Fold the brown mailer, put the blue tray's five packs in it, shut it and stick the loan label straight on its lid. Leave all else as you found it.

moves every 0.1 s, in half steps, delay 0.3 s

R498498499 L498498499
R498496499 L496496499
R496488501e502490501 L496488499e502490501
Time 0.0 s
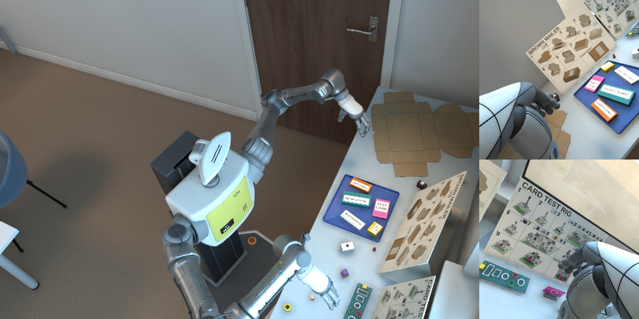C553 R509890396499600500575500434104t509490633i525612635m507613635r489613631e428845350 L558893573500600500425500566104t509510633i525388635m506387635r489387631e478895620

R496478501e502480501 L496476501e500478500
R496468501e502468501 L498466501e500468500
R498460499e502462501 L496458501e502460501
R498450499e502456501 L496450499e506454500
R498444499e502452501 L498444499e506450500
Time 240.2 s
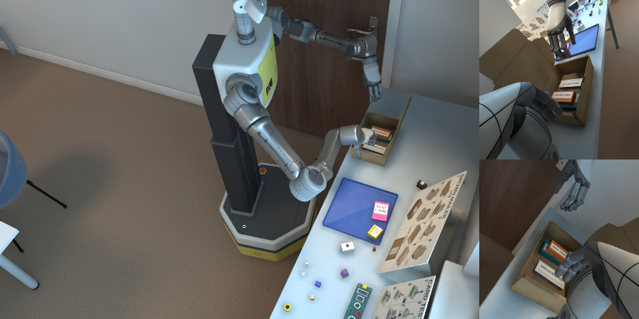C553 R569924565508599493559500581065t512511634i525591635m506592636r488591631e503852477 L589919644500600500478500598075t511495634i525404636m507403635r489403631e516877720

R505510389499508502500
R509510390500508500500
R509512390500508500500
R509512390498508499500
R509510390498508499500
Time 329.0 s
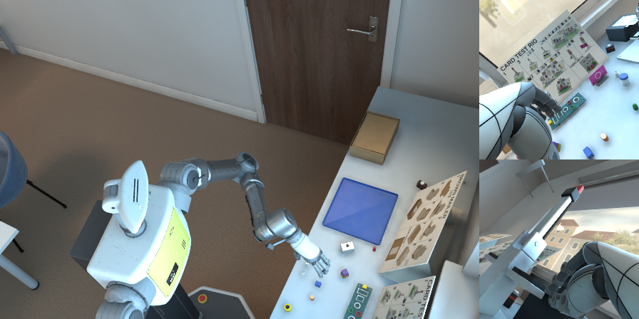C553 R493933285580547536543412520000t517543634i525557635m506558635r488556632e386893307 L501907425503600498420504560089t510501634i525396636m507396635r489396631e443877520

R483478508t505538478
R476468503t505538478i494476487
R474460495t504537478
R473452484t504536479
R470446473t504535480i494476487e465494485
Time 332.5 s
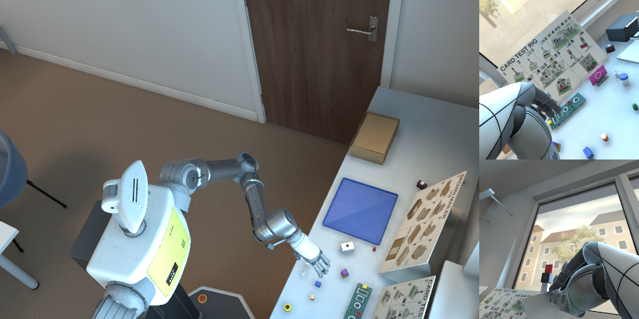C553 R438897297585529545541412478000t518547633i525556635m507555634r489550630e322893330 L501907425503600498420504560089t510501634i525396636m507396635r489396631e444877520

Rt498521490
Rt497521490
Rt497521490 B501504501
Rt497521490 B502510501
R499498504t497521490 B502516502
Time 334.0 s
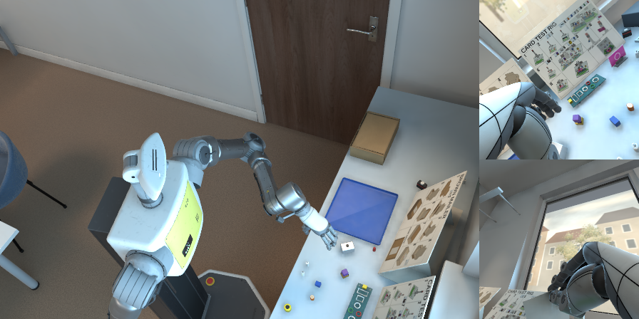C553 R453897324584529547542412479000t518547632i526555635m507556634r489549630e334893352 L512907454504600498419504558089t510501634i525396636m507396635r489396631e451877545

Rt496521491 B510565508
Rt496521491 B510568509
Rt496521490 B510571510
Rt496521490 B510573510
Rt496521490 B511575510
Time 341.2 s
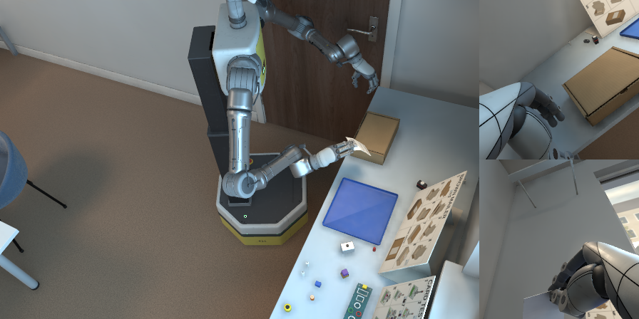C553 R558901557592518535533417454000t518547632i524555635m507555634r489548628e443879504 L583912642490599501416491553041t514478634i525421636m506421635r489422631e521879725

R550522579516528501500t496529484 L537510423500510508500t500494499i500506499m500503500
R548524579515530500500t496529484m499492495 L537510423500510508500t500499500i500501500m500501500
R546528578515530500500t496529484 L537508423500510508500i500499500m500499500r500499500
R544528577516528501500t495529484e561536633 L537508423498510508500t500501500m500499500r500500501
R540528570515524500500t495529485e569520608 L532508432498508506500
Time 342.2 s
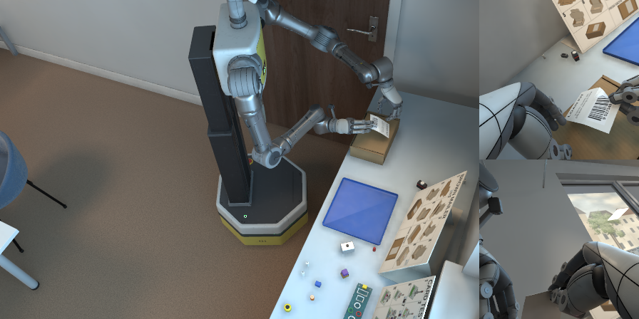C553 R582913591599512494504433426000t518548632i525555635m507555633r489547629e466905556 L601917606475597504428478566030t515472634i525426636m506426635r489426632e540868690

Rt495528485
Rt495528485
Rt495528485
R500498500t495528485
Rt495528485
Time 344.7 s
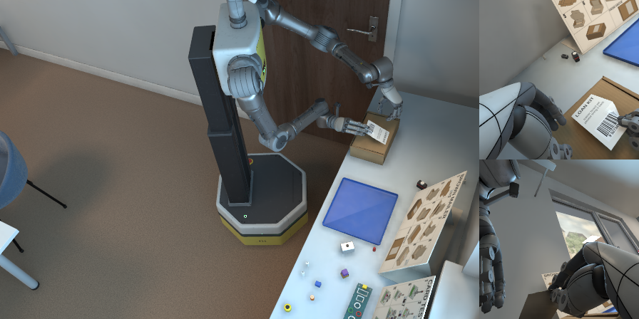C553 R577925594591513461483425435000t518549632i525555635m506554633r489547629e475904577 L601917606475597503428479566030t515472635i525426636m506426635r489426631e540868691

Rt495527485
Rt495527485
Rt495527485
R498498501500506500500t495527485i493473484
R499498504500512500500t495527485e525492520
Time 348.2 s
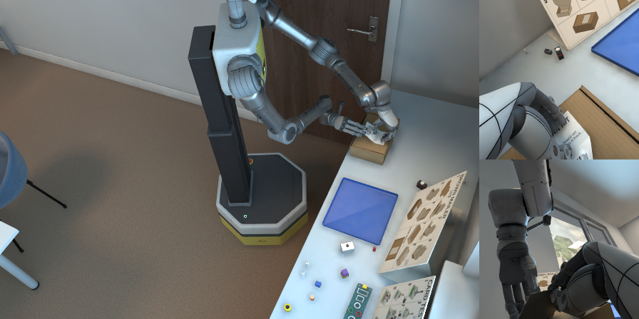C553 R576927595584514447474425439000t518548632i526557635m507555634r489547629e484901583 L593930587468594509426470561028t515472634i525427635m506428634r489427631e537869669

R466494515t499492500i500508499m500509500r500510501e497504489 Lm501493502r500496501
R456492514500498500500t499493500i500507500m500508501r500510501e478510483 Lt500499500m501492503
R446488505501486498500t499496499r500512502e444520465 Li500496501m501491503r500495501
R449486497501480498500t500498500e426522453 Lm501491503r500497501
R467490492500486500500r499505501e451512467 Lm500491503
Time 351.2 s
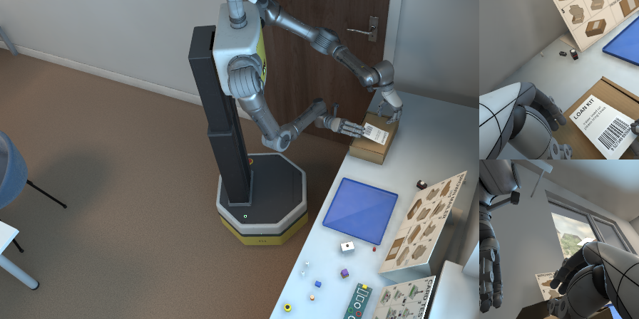C553 R573926594589513456480425437015t516534634i525565635m507566636r489566632e477904576 L600919604473596506427476564030t515472634i525426636m507426636r489426632e540868687

hold
hold
R501498504 L483502466505498506500
R502498509 L467506434511496514500
Rt500500499 L460520417516496517500
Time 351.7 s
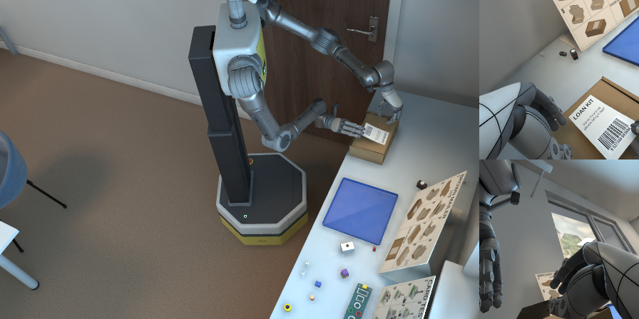C553 R573926594589513456480425437015t516534635i525565635m507566636r489566632e477904576 L600919604473596506427476564030t515472634i525426636m507426636r489426632e540868687

L463534429514496515500
R498498499 L476540455508498507500
Rt500499500 L490536485
L497526503500500500500
L498516506
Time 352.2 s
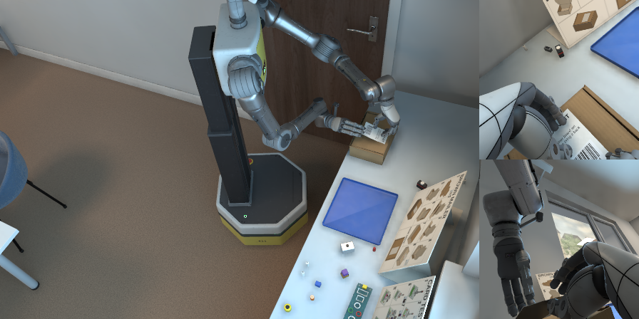C553 R574926595589513456480425436015t516535634i525565635m507566636r489566632e477903577 L592925589461591514429461559030t515472634i525426636m507426636r489426632e541865669

L498510501
L498512501
Lm500497501e503496497
Rt500501500
Lm500495502r500497500
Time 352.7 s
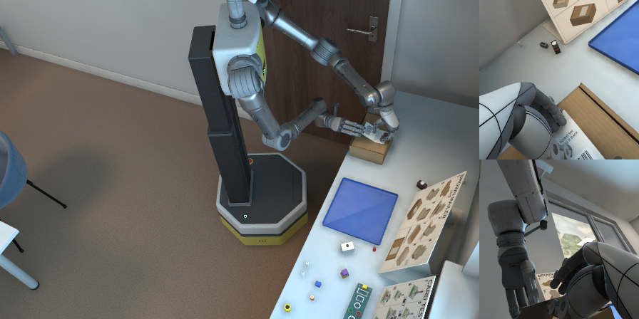C553 R574926595589513456480425437016t516534634i525565635m507566636r489566632e477903577 L592930588462591514429461559028t515472634i525427635m507429634r489427631e539865665

Li500497501m500494502r499496501
R498498501t500501500 Lm500493503
R488500505 Li500496501m500492503r500496501
R478500510
R466496511t501503499 Lm500491503r500495501
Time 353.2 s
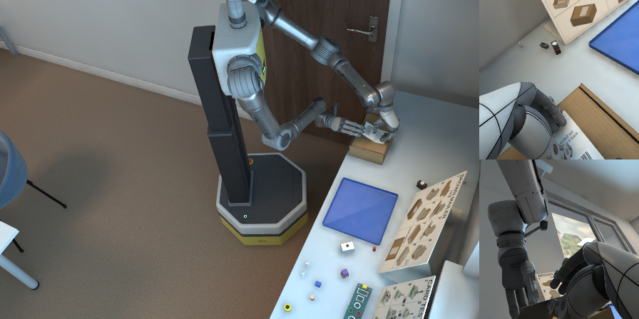C553 R574926595589513456480425437016t516534634i525565635m507566636r489566632e477903577 L592930588462592514429462559027t515472634i525428635m506430634r489428631e539865665

R457492504502498501500t501506499 Li501494501m500490503
R456486485505492510500t502509498 L497508503m500488503r500494502
R464482467506484521500t502509498e435510414 Li501493501m500488503r500495502
R475482449507478527500t501506498 Li501494501m500488503r500495502
R485486444509478528500
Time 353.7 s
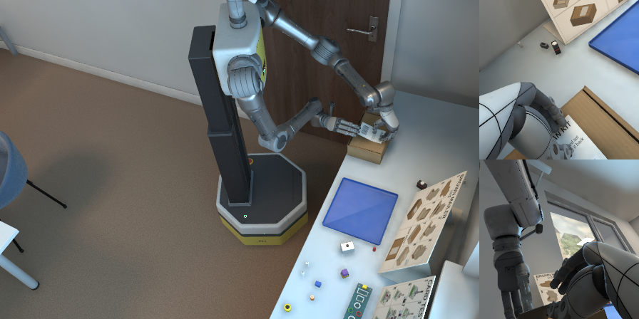C553 R568925596589515457481426436019t515531635i525565635m507566636r489566632e473904576 L592930588462591514429462559027t515472634i525429635m506429634r489427631e539865666

R500492444509478528500t500501500
R514496446507478527500t500499500 Lm501489504
R525500449507478527500t500498501e496478413 Li500495501m501488504r499495501
R532504453509480528500t499497501e510476417
R536506454509480528500
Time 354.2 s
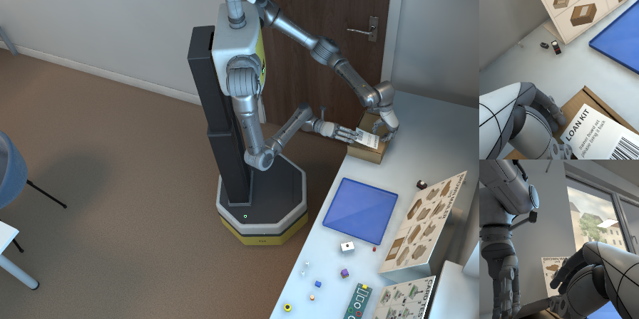C553 R564923584589539475511430430011t517538633i525565635m507566636r489566632e458905553 L592929588462592514429462559029t515472634i525426635m506428634r489426631e539865665

R534508456507480525500t500499500
R520514473506486516500 Li500496501m501487504
R508526488 Lr500496501
R501530498t499495501
R502528499t498491503 Li500497501r501497501
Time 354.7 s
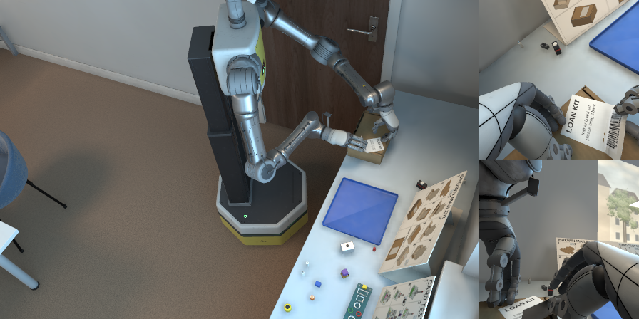C553 R572925573580560494539440430013t516537634i525565635m507566636r489566632e459898533 L592929588463592514429462559030t515472634i525425635m506427635r488425631e540865665

R504526499m499498499
R505526497t498493503i499498500m499496499r500496500 Li500498501r500499501
Rt498496501i499495498m500495498r500494500 Li501498501
Rt499494502i500501500m500501500r500501500 Li501498500m500489503
Rt498491503
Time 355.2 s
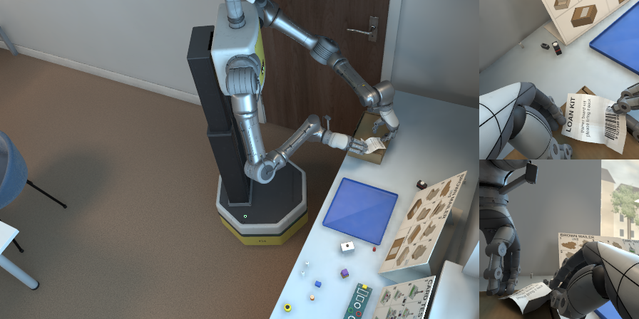C553 R571931573579561495540441430009t517540633i525565635m506566636r489566632e459898531 L592929588463592514429462559031t515472634i525425636m507426636r489424632e540865665

Rt498488504 Lm500488503r500498500
Rt498487503 Li500498500
Rt497486503 L496492507i500499500m500488503
Rt497484503r500501500 L497464512
R500492500t497480503i500503500m500503500r500503500 L508450531497500497500i500501500r500501500
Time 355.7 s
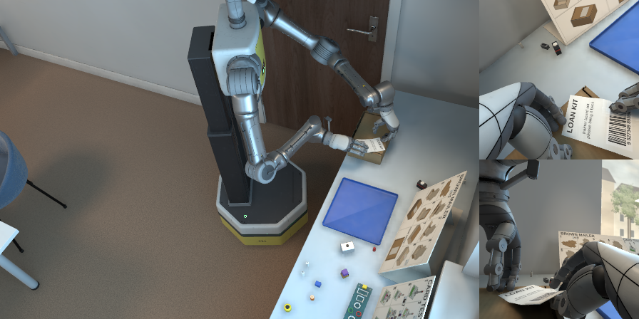C553 R572931572579561495540441430007t517543633i525565635m506566635r489566632e460898532 L593929588463592514429462559030t515472634i525425636m506427635r488425632e540865665

R501476496i500501500m500501500r500501500 L521456558490502491500i500502500m500504499r500502500
R499472502498502493500t496478502i500504500m500504500r500504500 L526468581487504486500m500509498
R495478511495506480500t498486501i500501500m500501500r500501500 L527472585486504485500m500509498
R489486516494510471500t500500499i500504500m500504500r500504500 L519480562489502488500m500505498
R489488516494510469500t502509499m500502500 L508490529
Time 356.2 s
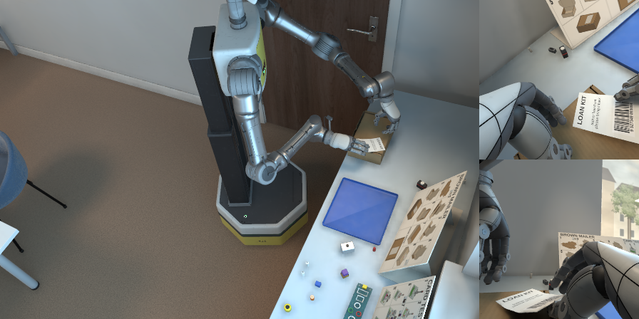C553 R573928571579561495540441430024t515528635i525567635m506568635r489568632e460898531 L595921595467594511428467561034t515472634i525426636m506419638r489425632e541866675

R490488512494510469500t501506499i500506500m500505500r500505500 L500496506
R490490512495510467500t501504500i500503500m500503500r500503500
R487490515495510467500t500498500i500505500m500505500r500505500e514510537
R487488517494508469500t499494500i500506500m500507500r500507500
R490490512496506478500t499491500i500509500m500509500r500509500
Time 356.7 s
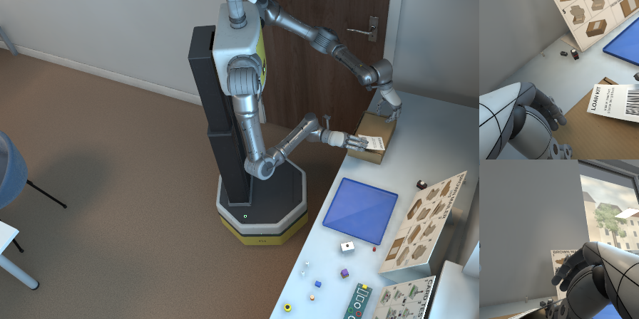C553 R571924574591540486519431430031t515526634i525574635m506573635r489574632e458901538 L599918605473596505427476564030t515472634i525426636m506426635r489425632e540869689

hold
hold
hold
R501500504490490505500t501503500m500499500r500499500
R504502507478480510500t501505500i500496500m500496500r500495500
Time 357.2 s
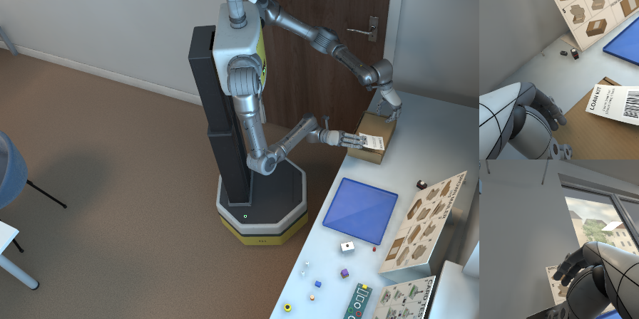C553 R570921576596522480503427432049t513518634i525584635m506583635r489584632e460903545 L599918605473596505427476564030t515472634i525426636m506426635r489425632e540869688

R504502507471474512500t501506500m500495500r500494500
R502502507471474512500t501505500i500495500m500495500r500494499
R502502507471474512500t501504500i500496500m500495500r500494499
R502504507473472513500t501504500i500496500m500495500r500495500
R500504506473472513500t501504500i500496500m500495500r500496500
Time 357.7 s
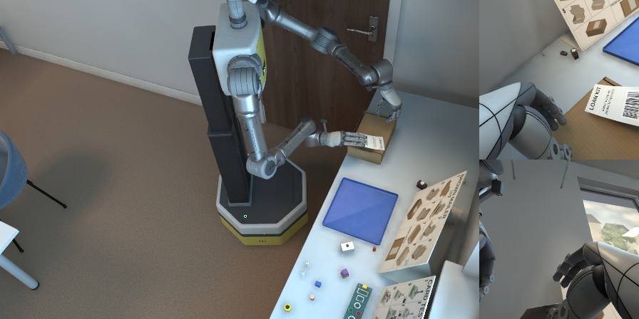C553 R571922578596526490517418445041t514523634i525580635m506579635r489579632e460901539 L599918605473596505427476564030t515472634i525426636m506426635r489425632e540869688

R500504506471474512500t501504500i500495500m500495500r500496500e515468440
R500504506472474511500t501504500i500496500m500495500r500495500
R501504504473472513500t501504500i500495500m500495500r500495500
R499504504473472513500t501504500i500496500m500495500r500495500
R499502504474474511500t501504500i500495500m500495500r500495500
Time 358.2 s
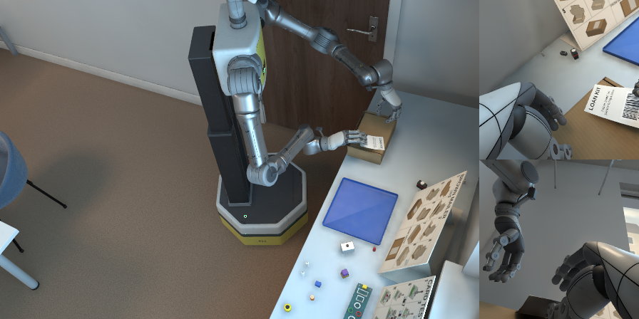C553 R571924580593536503536411473027t515529634i525573635m506571635r489571631e461894524 L599918605473596505427476564030t515472634i525426636m506426635r489425632e540869688

R497504503483484508500t501504500i500496500m500495500r500495500
R496504501t501504500i500495500m500495500r500495500
R496502501t501504500i500495500m500495500r500495500
R495502503t501504500i500495500m500495500r500495500
Rt501504500i500495500m500495500r500495500
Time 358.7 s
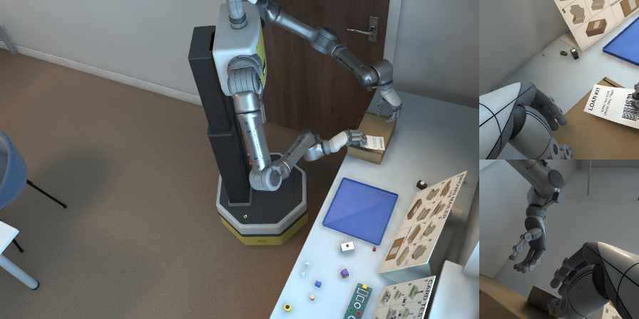C553 R571926581588546512547412498013t516535634i525566635m506563635r489563631e465886512 L599918605473596505427476564030t515472634i525426636m506426635r489425632e540869688

Rt501504500i500495500m500495500r500496500
Rt501504500i500495500
Rt501504500i500496500
Rt500501499i499499499r500499500
Rt501506498i499497498m500497498r500496500
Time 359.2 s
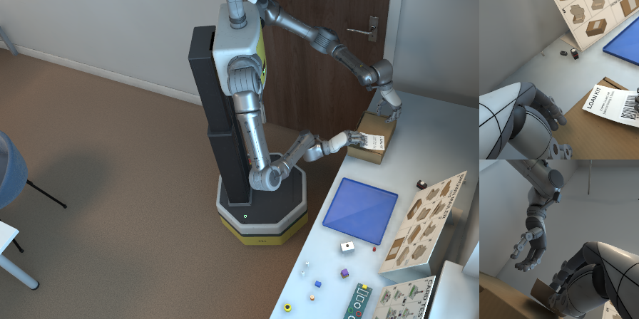C553 R571927581588546513547412498000t517541635i525558636m506555636r489556631e465886512 L599918605473596505427476564030t515472634i525426636m506426635r489425632e540869688

hold
hold
Rt500506498
Rt500505498
Rt500505498
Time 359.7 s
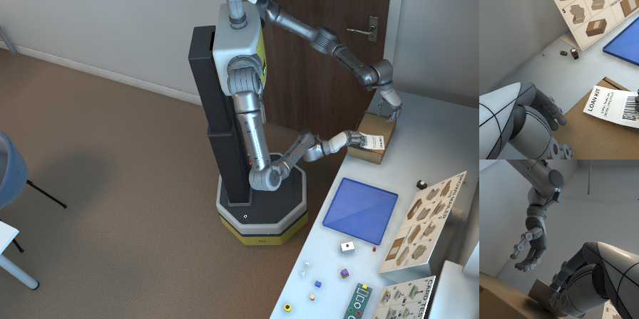C553 R571927581588546513547412498000t517542634i525557635m507555636r489552631e465886512 L599918605473596505427476564030t515472634i525426636m506426635r489425632e540869688

Rt500505498
hold
Rt500505499
R499496512500504500500t500505499
R500494527500516500500t500505499
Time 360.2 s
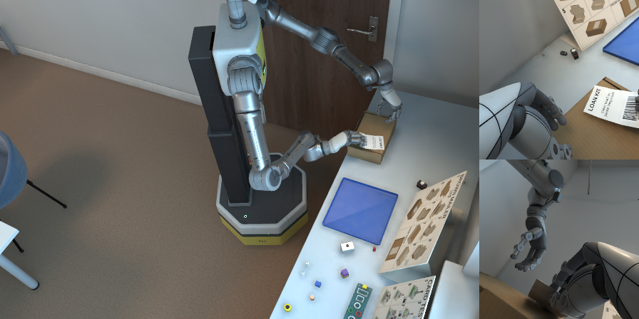C553 R571927581588546513547412498000t517542634i525557635m507555635r489551631e465886512 L599918605473596505427476564030t515472634i525426636m506426635r489425632e540869688

R503494538500524500500
R504494543500526500500
R506496543500526500500e509538569
R509500542500526500500
R511502541498528499500
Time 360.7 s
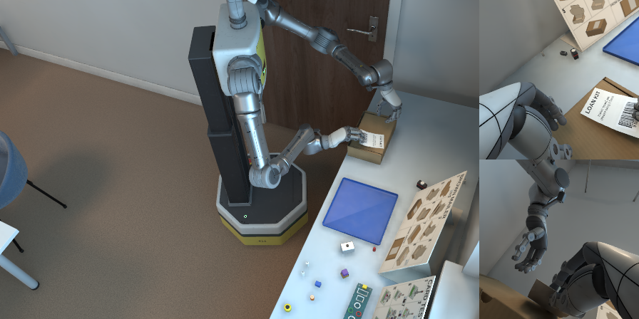C553 R572926585589546503546412492000t517542634i525557635m507555635r489551631e464891519 L599918605473596505427476564030t515472634i525426636m506426635r489425632e540869688

R512504539498528499500t500505498
R509502532500522500500t500505498
R503500518t500505498
Rt500505499
R498498499t499505499
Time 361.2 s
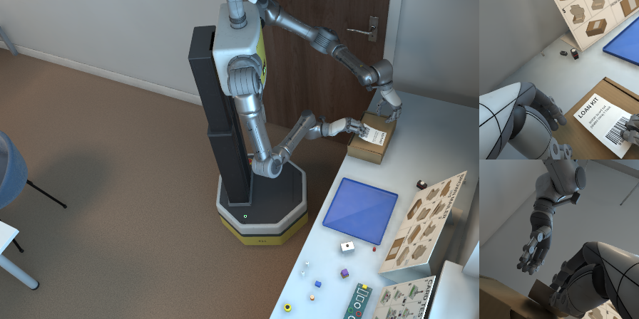C553 R574927595587546482543412482000t517542634i525557635m507555635r489551631e466900538 L599918605473596505427476564030t515472634i525426636m506426635r489425632e540869688

Rt499505499i500498500
Rt499505498
Rt499505498 L495500496
R498498501500498500500t499505498i499498499 L481504465505498506500
R498498501500496500500t499505498 L463510433511496514500
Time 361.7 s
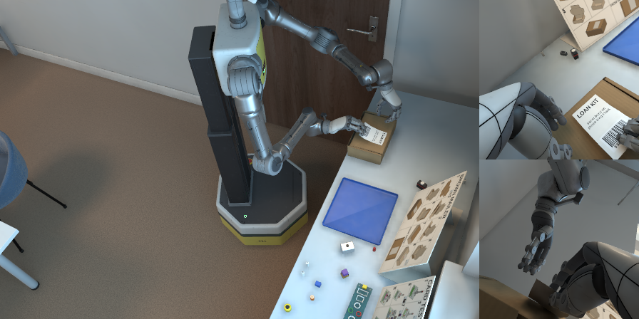C553 R575927596586546480543412481000t517542634i525557635m507555635r489551631e466901543 L599918605473596505427476564030t515472634i525426636m506426635r489425632e540869688

Rt499505498 L456522416514496517500
Rt499505498 L458536423514496515500
Rt499505499 L474540453510496509500
R498498501t499505499 L490536485
Rt499505499 L497526503
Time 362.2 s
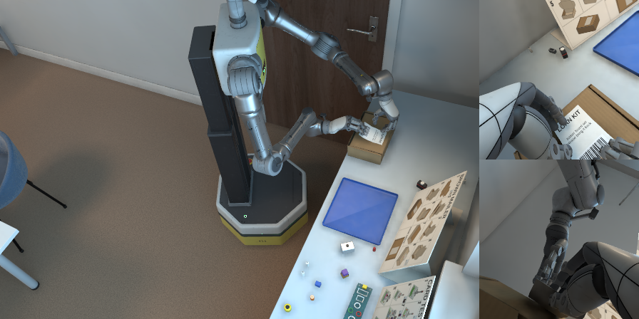C553 R575927596587546481543412481000t517542634i525557635m506555635r489551631e466901542 L592922592464592511428464560030t515472634i525426636m506426635r489425632e540867676

Rt499505498 L498514506
Rt499505498 L497508503
Rt499504499 L498510501
R500496500t500501500i500499500m500499500 Lr500499500
R504492501t500499500i500501500m500501500r500501500 L497508503m500497502
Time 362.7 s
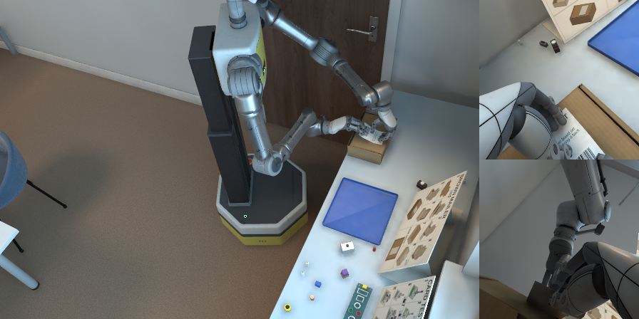C553 R575927596587546481543412481000t517542634i525557635m507555635r489551631e466901542 L590929588461591514428461558029t515472634i525427636m506427635r489426631e538867667

R506490502i500502500 Li500498500
R504490501t500501500i500501500m500500499r500501500 Lm500495503r500497501
R504490501t500501500 Li500496501
R504490501t500498500i500502500m500502500r500502500 Lm500494503r500496501
R506490502t499494500i500506500m500507500r500506500 Lm500493503
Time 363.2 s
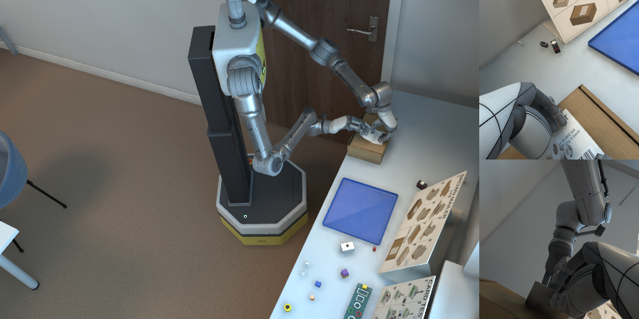C553 R575925596587546481543412481000t517541634i525558635m507556635r489552631e467901542 L590930588462592513428462558027t515472634i525428635m506430634r489428631e538867666

R506490502t500497500i500502500m500504500r500504500 Li500496501m500493503
R506488502t499495499i500503500m500506500r500506500 Lm501492503r500496501
R503490503t499493499i500505500m500507500r500510500
R503494503t498489499i500509500m500509500 Li500495501m501491503
Rt498487499i500511500m500510500r500510500
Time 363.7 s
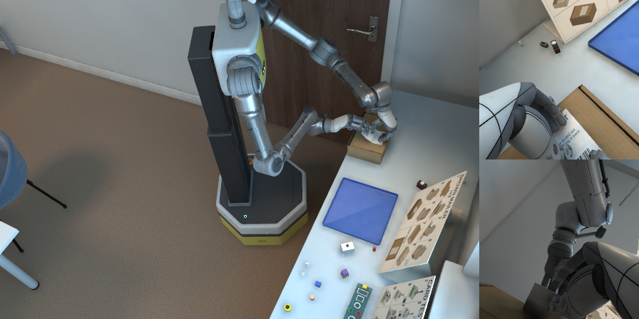C553 R577923595587546481543412481008t516537634i525561635m507561635r489557631e468901541 L590930588462592513428462558027t515472634i525428635m506429635r489427631e538867667

Rt498486499i500511500m500510500r500511500 Lm501490503r500496501
Rt498486499i500510500m500510500r500512500
Rt498489499r500510500 Lm500489503
Rt499494500
R498498499 Li500495500r500496501
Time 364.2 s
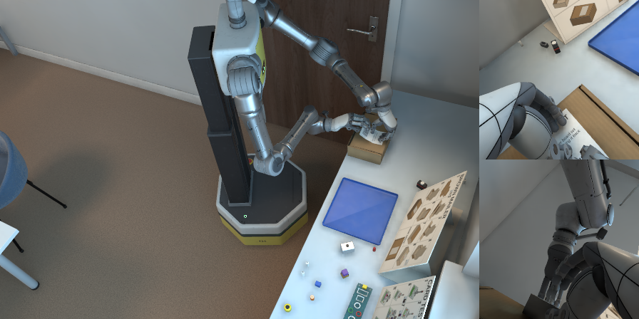C553 R577922596587546481543412481041t514519633i525576635m507576635r489574631e468901541 L590929588462592513428462558028t515472634i525427635m507429635r489426631e538867667

Rt500501501 Lm501488503
Rt500503501
Rt501505501
Rt501505501 Lm500487503
Rt501504500 Li501497501
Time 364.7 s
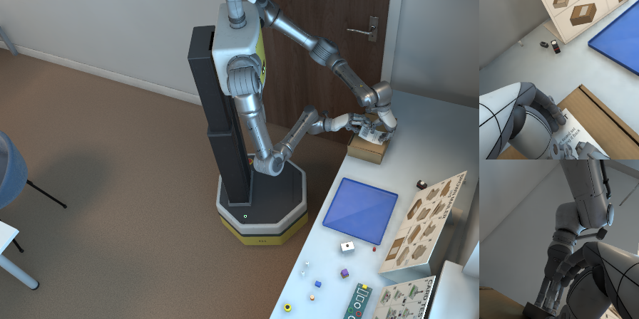C553 R577922596587546481543412481052t512513633i525580635m507581635r489581631e468901541 L590929588462592513428462558029t515472634i525425635m507428635r489426631e538867667

Rt500501500r500499500
R499502502t500501500r500496500 Lm500487503
R499504504t500505500i500498500m500499500r500494500 Lm500487503
R499506504t500506500r500496500 Li501498501m500486503r499497501
R498508506i500498500r500497500
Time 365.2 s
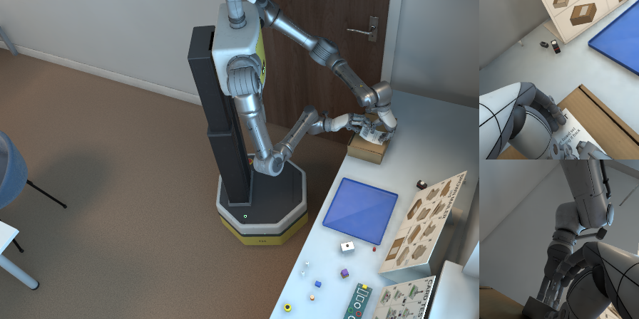C553 R577922596587546481543412481047t513518634i525580635m507581635r489581631e468901541 L590929588462592514428462558029t515472634i525425635m506428635r489425631e538867667

R498508506t500505499i500497500m500498500r500498500
R498508506t500504499i500497500m500497500r500498500
Rt500504500i500497500r500498500 Li500497501m501486504
Rt500503500i500498500m500498500r500498500
Rt500503500i500498500m500498500r500498500 Lr500498501
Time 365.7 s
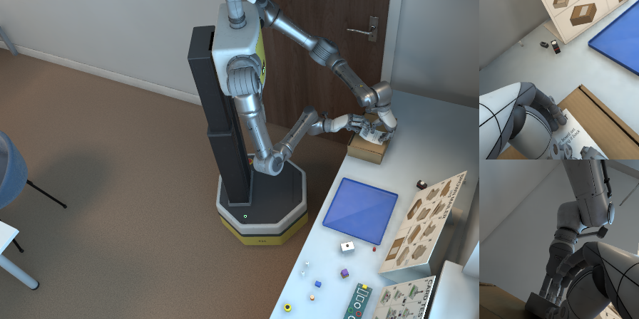C553 R577924596587546481543412481036t514525633i525576635m507578635r489574631e468901542 L590929588462592514428462558030t515472634i525426636m506427635r488425631e538867667

Rt500503500i500497500m500497500r500497500
Rt500503500
Rt500503500i500498500m500498500r500497500 Li499498500
Rt500503500i500498500m500498500r500497500
Rt500503500i500498500m500497500 Lm501487504
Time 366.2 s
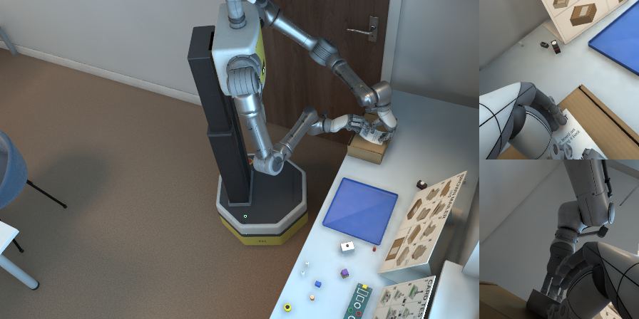C553 R577925597587546481543412481029t515528634i525572635m507574635r489571631e468901543 L590929588462592513428462558030t515472634i525426636m506426635r488425632e538867667

Rt500505499i500496499m500497500r500498500 Lr500499500
R502502501507502510500t501515496i499492498m500495499e504498493
R502502499516502523500t501518494i499490497m500495498
R503502497520502531500t501520493i499488497m500492498r500502500 Li501498500
R503504497520502531500t500509497i499493498m500495499r500502500 Lr501499500
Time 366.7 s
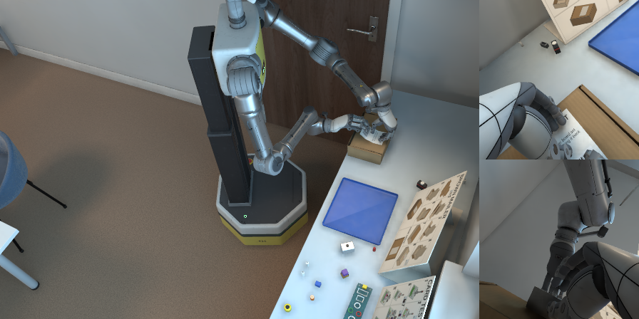C553 R577925597585549482545413480016t516536633i524566634m507570635r489567631e468901542 L590929588462592514428462558030t515472634i524426636m506427635r488425631e538867667

R503504497520502531500t497484505i501508503m500502502 Lm501486505
R503504497522500531500t498492504i500503502m500504502r500497500 Li500499501
R501504496522500531500t499502500i500499500m500501501r500495500 Lr500500501
R502506494520502531500t499494503i501501501m500500501r500499500 Lr499501500
R504506495520502531500t499493503i501502501r500501500 Li500500499
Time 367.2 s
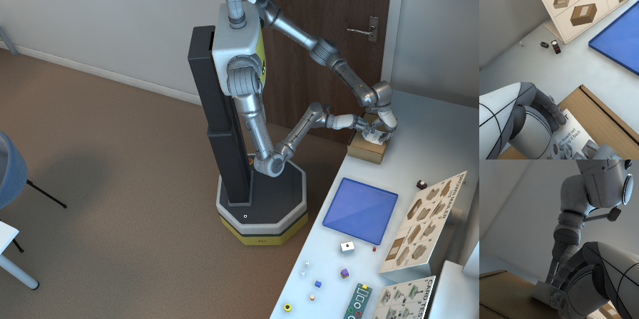C553 R577927596570570490564431466008t517541632i524564634m507565634r489568631e468900540 L590929588463592513428462558030t515472634i525425635m507427635r489425631e538867667

R502508494520502531500t498489503 Lm500485504
R503508497513500520500t498491502
Rt499493502 Li500501500m500485503
R501502496
hold
